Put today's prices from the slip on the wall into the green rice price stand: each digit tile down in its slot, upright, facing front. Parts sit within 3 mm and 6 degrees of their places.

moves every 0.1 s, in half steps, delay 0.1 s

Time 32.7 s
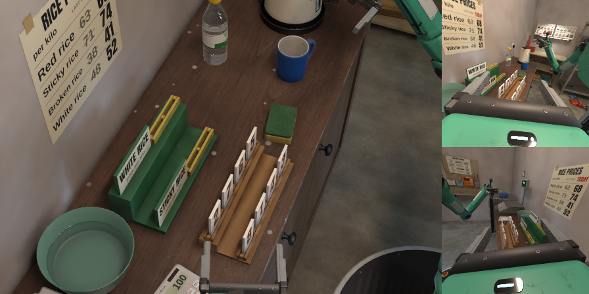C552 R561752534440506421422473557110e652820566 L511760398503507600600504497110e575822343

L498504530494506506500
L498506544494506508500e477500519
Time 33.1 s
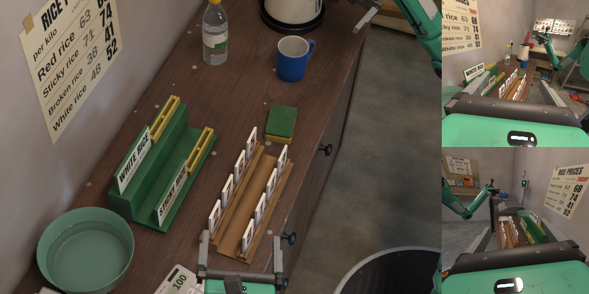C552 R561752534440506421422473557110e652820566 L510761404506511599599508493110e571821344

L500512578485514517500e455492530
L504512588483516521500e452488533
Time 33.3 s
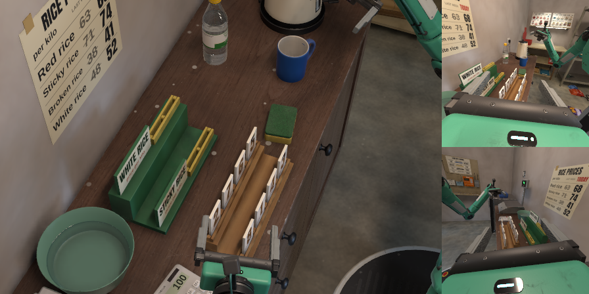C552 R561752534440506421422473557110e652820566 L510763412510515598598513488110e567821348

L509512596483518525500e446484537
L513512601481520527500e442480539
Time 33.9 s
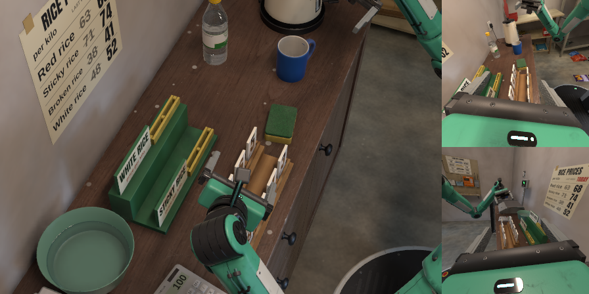C552 R561752534440506421422473557110e652820566 L513768444524540588585535461110e549815360

L537520598474528545500e436454549
L539524592474528547500e438450547
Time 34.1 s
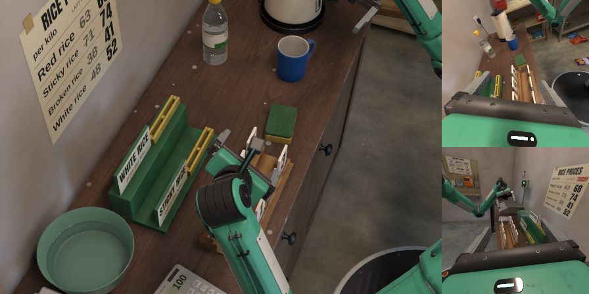C552 R561752534440506421422473557110e652820566 L516770456526552581574543449110e542810366

L538526584472528549500e440444547
L536528574473530551500e444440547
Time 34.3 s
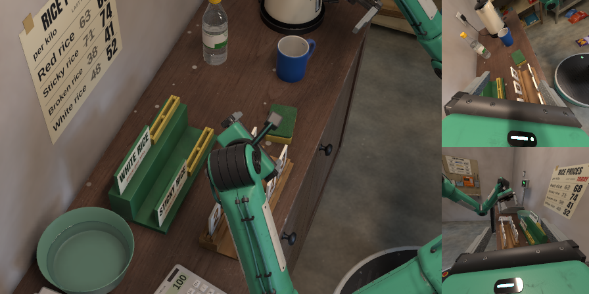C552 R561752534440506421422473557110e652820566 L520773466524564573560550437110e536805371

L533530564473530553500e448438545
L529530555473528553500e452436544
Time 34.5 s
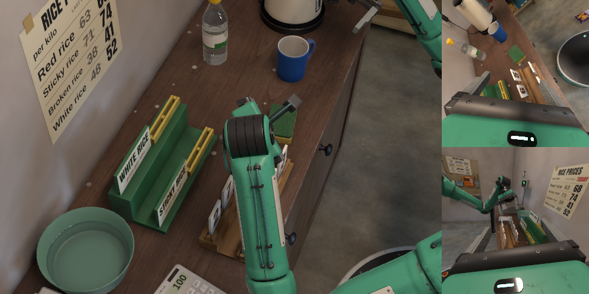C552 R561752534440506421422473557110e652820566 L524777475518575563542552426110e530799376

L522530543473528553500e456434540
L516530533473528551500e460434538
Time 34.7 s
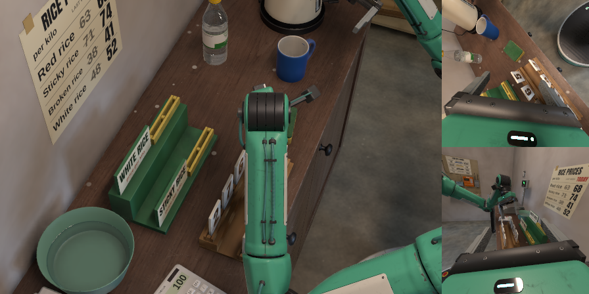C552 R561752534440506421422473557110e652820565 L527780481509584554523551417110e525792381

L509528526472526549500e464432534
L503526518474524547500e472438531
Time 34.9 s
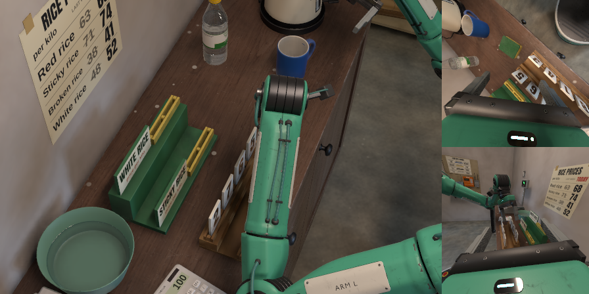C552 R561752534440506421422473557110e652820566 L529784485497590544505544411110e520785385

L499522512476522543500e477444529
L494520506478520539500e479444523
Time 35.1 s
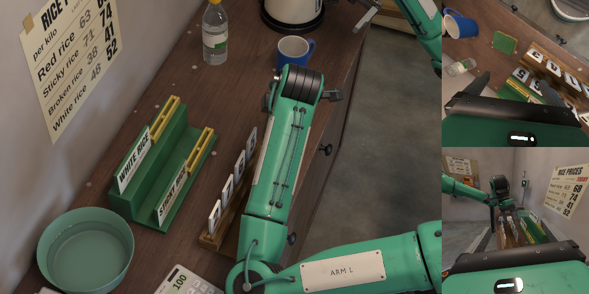C552 R561752535440506421422473557110e652820566 L529787488484592536489535407110e517778389

L490516501480518537500e483446517
L490512499482516533500e487454517
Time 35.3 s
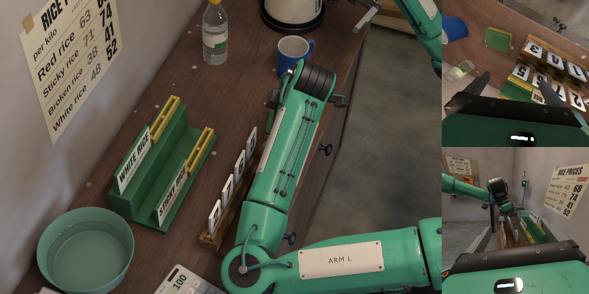C552 R561752535440506421422473557110e652820566 L528790489473592530477524406110e515772391

L492508498483514529500e489460515
L492506496487510523500e493466514
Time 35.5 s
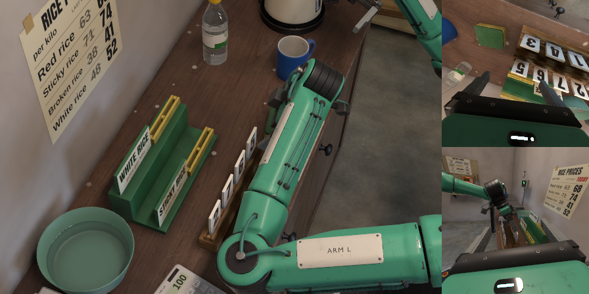C552 R561752534440506421422473557110e652820565 L527791489463589526469514406110e513766393

L492504496491508518500e494474508
L494502494493506512500e496482504
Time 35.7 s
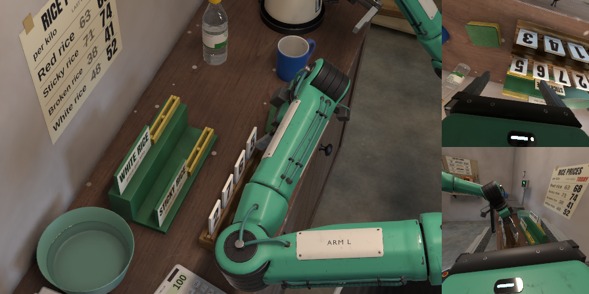C552 R561752535440506421422473557110e652820565 L526792489456587523464506407110e512763395

L496500496494504506500
hold
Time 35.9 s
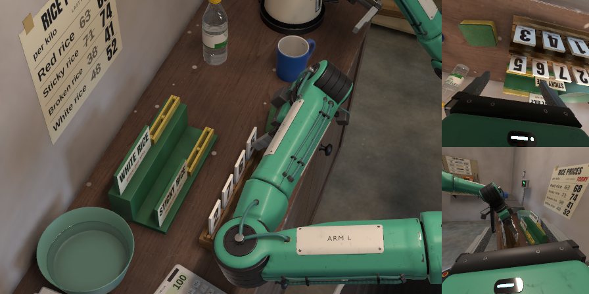C552 R561752535440506421422473557110e652820566 L525793489452585521461501408110e512760395

hold
hold
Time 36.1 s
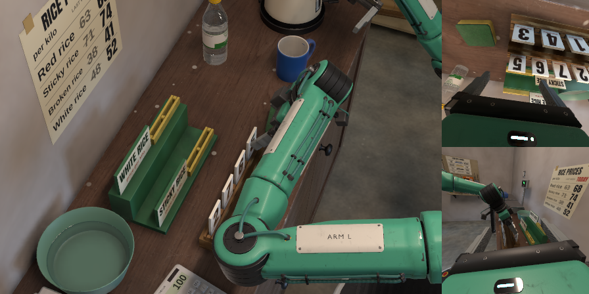C552 R561752534440506421422473557110e652820565 L525793489452585521461500408110e512760396

hold
L502498496
L504496494
hold
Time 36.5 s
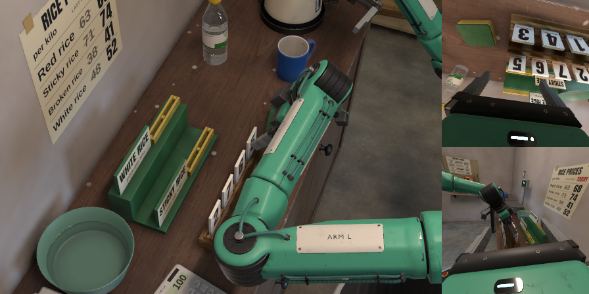C552 R561752535440506421422473557110e652820565 L525793488452585521461500408110e512760395

hold
hold
L496508498500500502460
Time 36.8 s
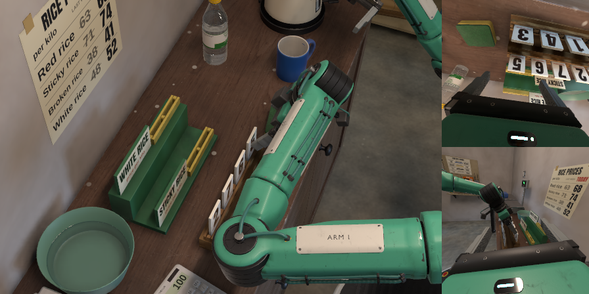C552 R561752534440506421422473557110e652820565 L525793488452585521461500408110e512760395

L490518501500500502460
L486524501500500500460
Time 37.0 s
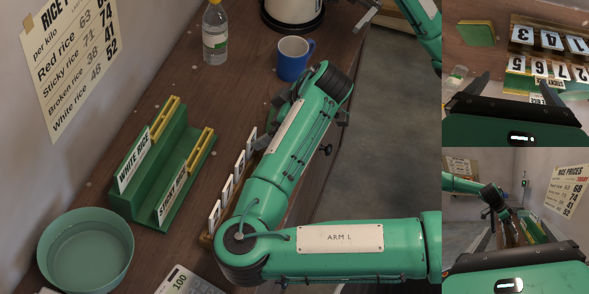C552 R561752535440506421422473557110e652820565 L524793488451585521461500408104e512760395

L486524503500500498477
L486526503
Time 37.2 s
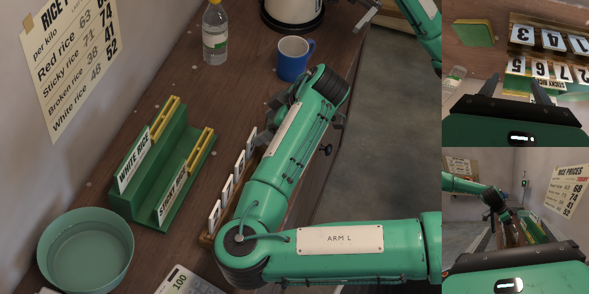C552 R561752535440506421422473557110e652820565 L523796489451585520461500408064e512762395

L488526503
L486524503500498500500
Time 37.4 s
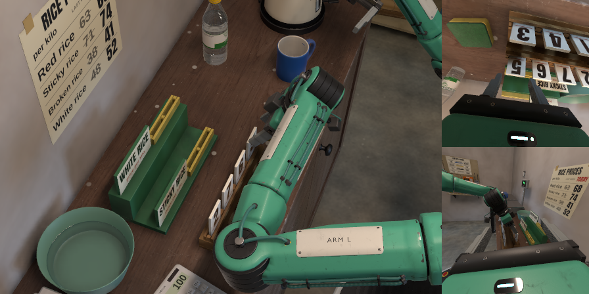C552 R561752534440506421422473557110e652820565 L521799489452585520461500408060e512763394

L486524503
L488524505
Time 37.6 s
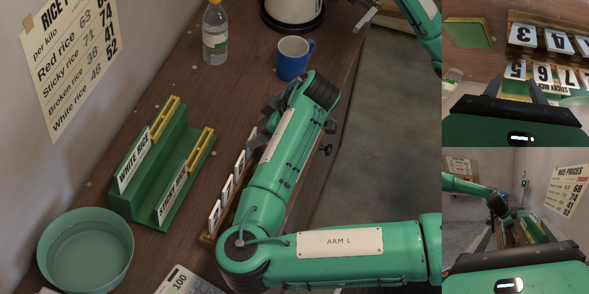C552 R561752534440506421422473557110e652820565 L520802490452585520461499408060e513764394

L488520503
L494510500
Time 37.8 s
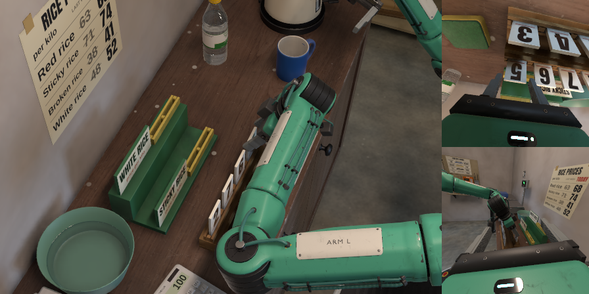C552 R561752535440506421422473557110e652820565 L518805491452585520462500408060e513766394

hold
hold
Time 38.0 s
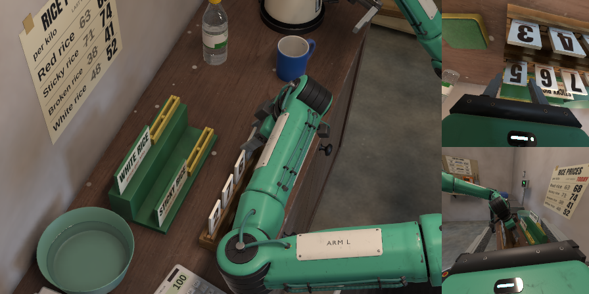C552 R561752535440506421422473557110e652820565 L517806491452585519462500408060e513767394

L502498498500500500478
hold
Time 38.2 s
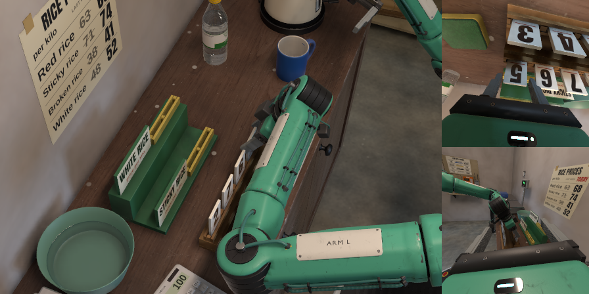C552 R561752534440506421422473557110e652820565 L517806491452585520462500408060e513767394

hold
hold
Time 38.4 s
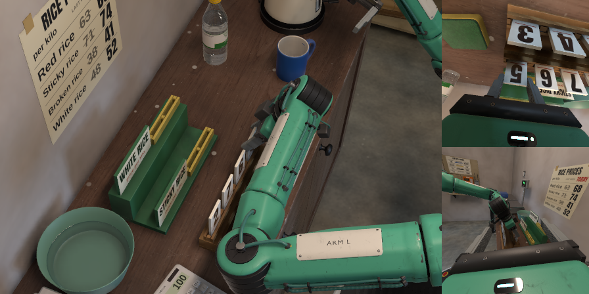C552 R561752534440506421422473557110e652820565 L517806491452585519462499408049e513767394

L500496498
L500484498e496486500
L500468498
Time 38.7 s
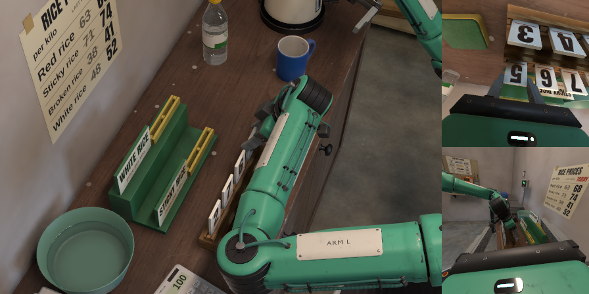C552 R561752534440506421422473557110e652820565 L517806491452585519462499408049e513767394

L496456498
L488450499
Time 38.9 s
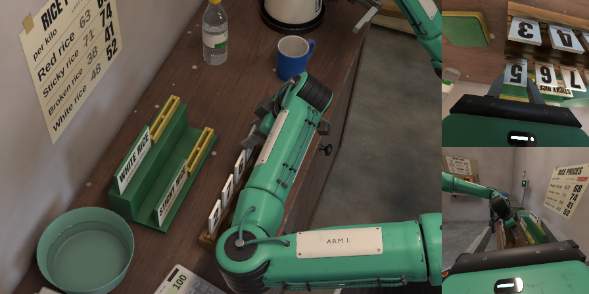C552 R561752535440506421422473557110e652820565 L517803491452585520462500408050e513764394

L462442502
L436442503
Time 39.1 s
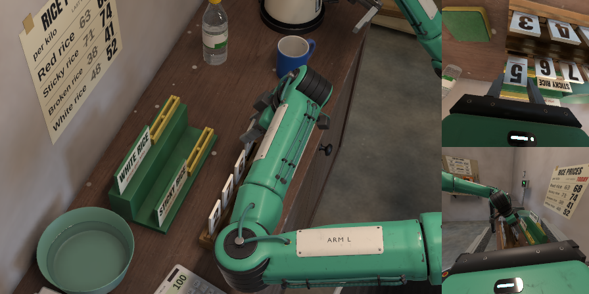C552 R561752535440506421422473557110e652820565 L516798491452585520462500408050e512762394

L418444506502500502500e491458488
L408450507
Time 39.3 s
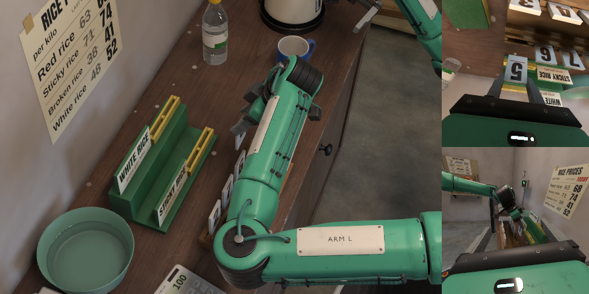C552 R561752535440506421422473557110e652820565 L509792492452586520462500408049e511758393

L404454507500500502500
L402462507
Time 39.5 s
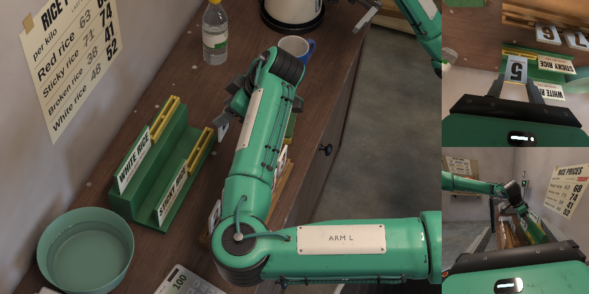C552 R561752534440506421422473557110e652820566 L499787493452585520462500408049e510754392

L400472507
L400482507
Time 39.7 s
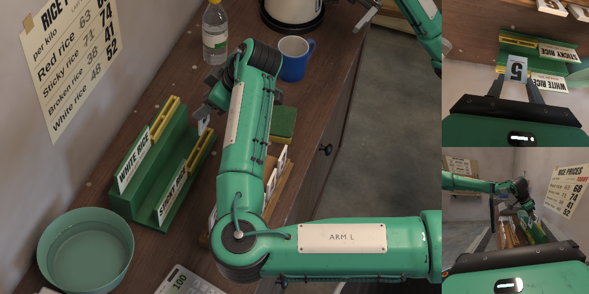C552 R561752534440506421422473557110e652820566 L488783494452585520461500408049e510751393

L408498507e501494512
L422512506e501498514
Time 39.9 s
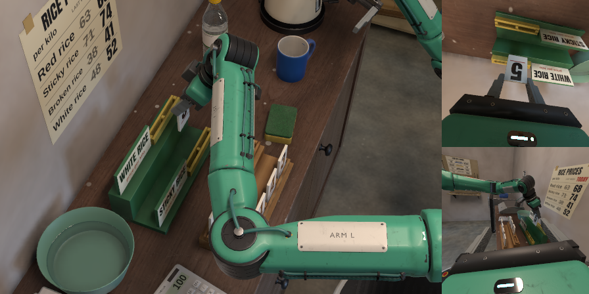C552 R561752535439506421422473557110e652820566 L477781495452585520462500408049e510750394

L450522505
L478524501
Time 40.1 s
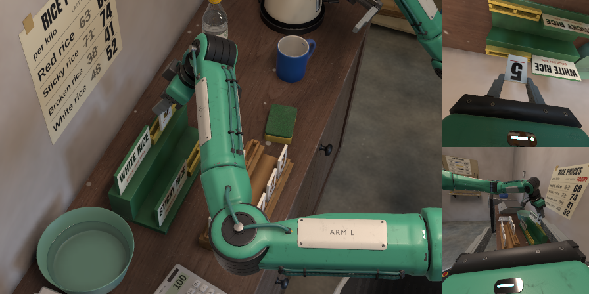C552 R561752534439506421422473557110e652820565 L468782496452585520462500408049e510749395

L494516498500500502500
L500506496500500502500
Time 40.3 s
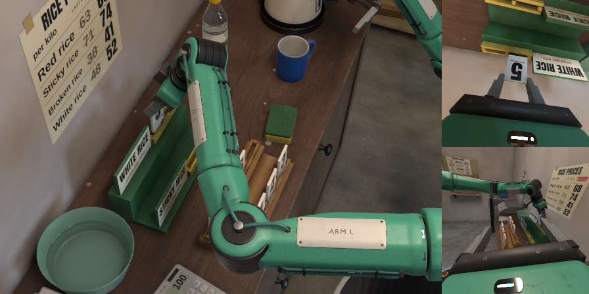C552 R561752535440506421422473557110e652820566 L465785497451585520462500408049e510750396

hold
hold
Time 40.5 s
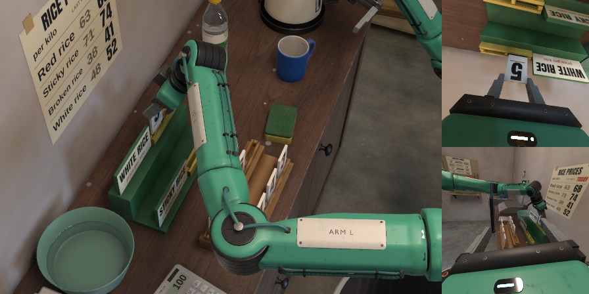C552 R561752534440506421422473557110e652820566 L465786497451585520462500408049e510751396

hold
L504496498502500502500
hold
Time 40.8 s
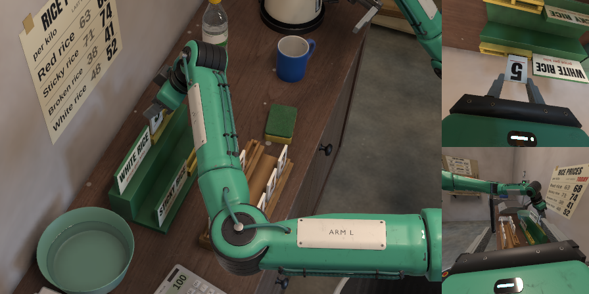C552 R561752534440506421422473557110e652820566 L465786497451585520462500408049e510751396

L502500498
L502506498
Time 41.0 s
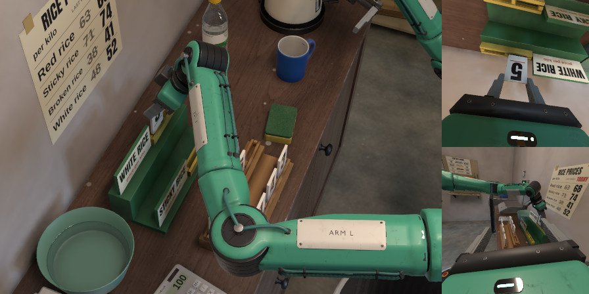C552 R561752534440506421422473557110e652820566 L465786497450584521462500408049e510751395

L502510498
L502508498
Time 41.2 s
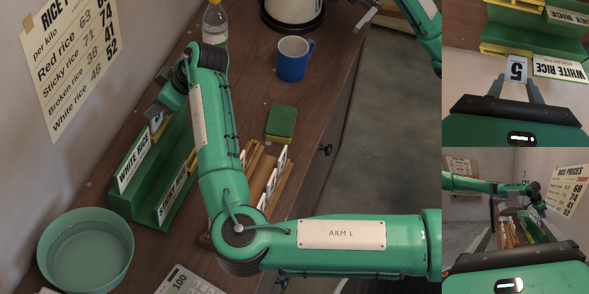C552 R561752534440506421422473557110e652820566 L465787497450584521462500408049e510752395

L502510498
L502508498
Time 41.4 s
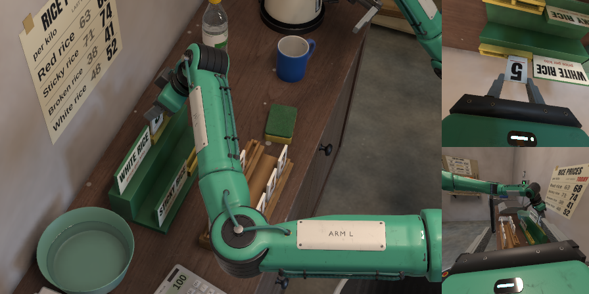C552 R561752535440506421422473557110e652820566 L465788497450584521462500408049e510752395

L502508498
L502508498
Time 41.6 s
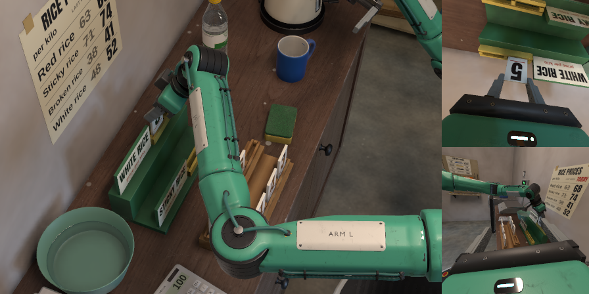C552 R561752534440506421422473557110e652820566 L465789497450584521461500408049e510753395

L502510496
L502508496
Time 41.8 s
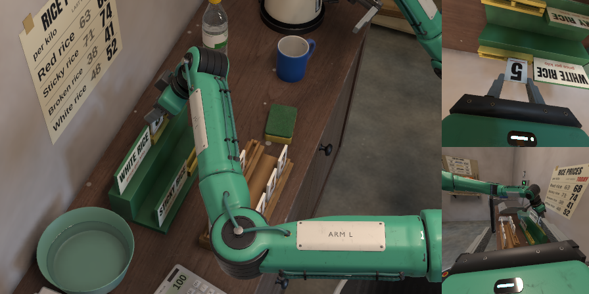C552 R561752535440506421422473557110e652820566 L465790497450584521461500408049e510754395

hold
hold
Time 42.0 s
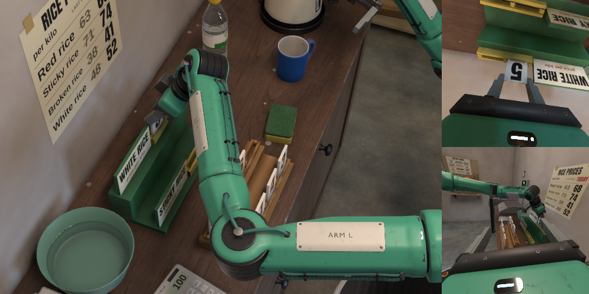C552 R561752535440506421422473557110e652820566 L465791497450584521461500408049e511754395

L502500498500500500510
L502500498500500500504
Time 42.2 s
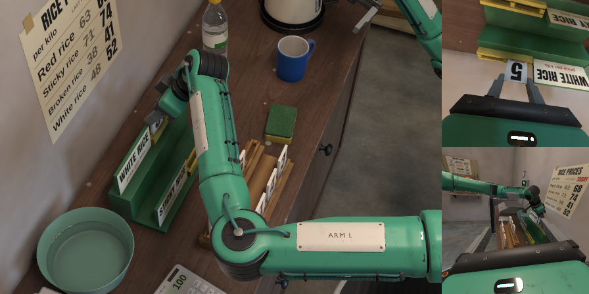C552 R561752534440506421422473557110e652820566 L465791497450584521461500408049e511754395

L504496496
L510484493
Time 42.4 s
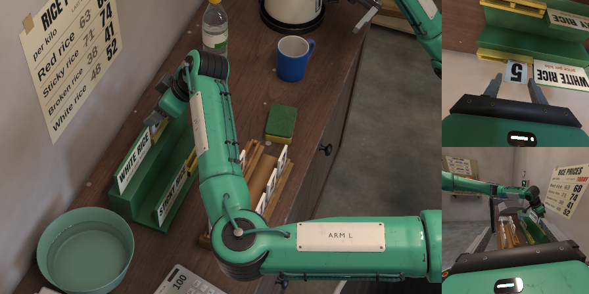C552 R561752535440506421422473557110e652820566 L465792497450584521461500408053e511755395

L516472491
L519470489
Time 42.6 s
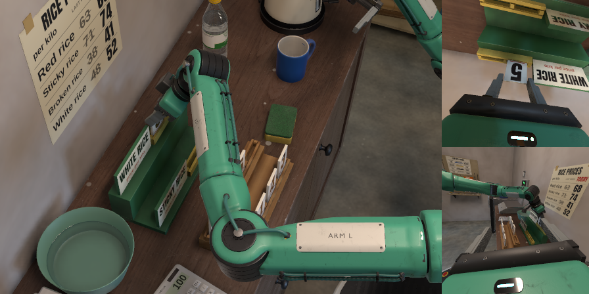C552 R561752535440506421422473557110e652820566 L466791496450584521461500408053e510754394

L521476483500500500507
L530486464e498494466
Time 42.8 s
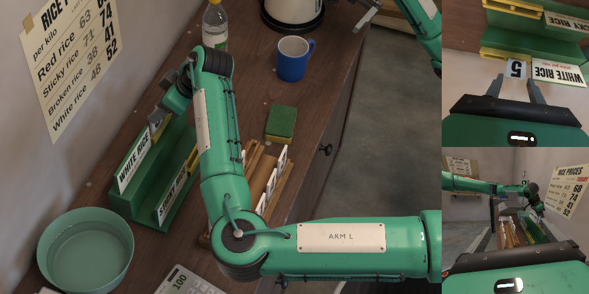C552 R561752534440506421422473557110e652820566 L468787495450584521461500408053e510753393

L539496446e499496446
L550502427
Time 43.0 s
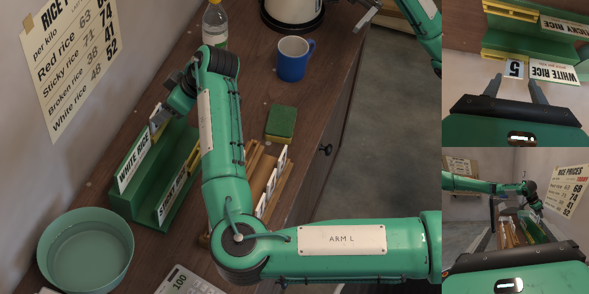C552 R561752535440506421422473557110e652820566 L471786492450584521461500408060e510752390

L558504415500500498500
L561506409
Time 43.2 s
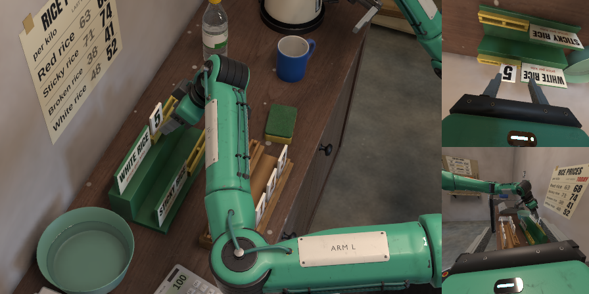C552 R561752534440506421422473557110e652820566 L476786485449584521461500408060e510752382

L561508407500500498500
L561510407e521508409
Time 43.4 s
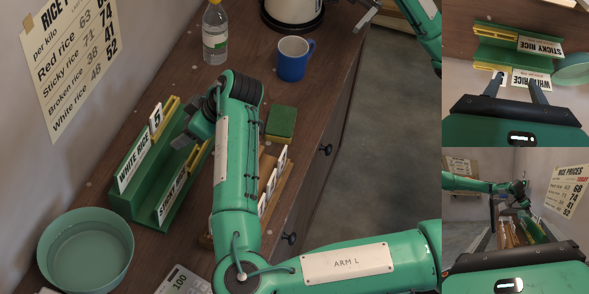C552 R561752534440506421422473557110e652820566 L482786475450584521461500408060e511754373

L561512407e525504409
L559516407500500498500e530502412
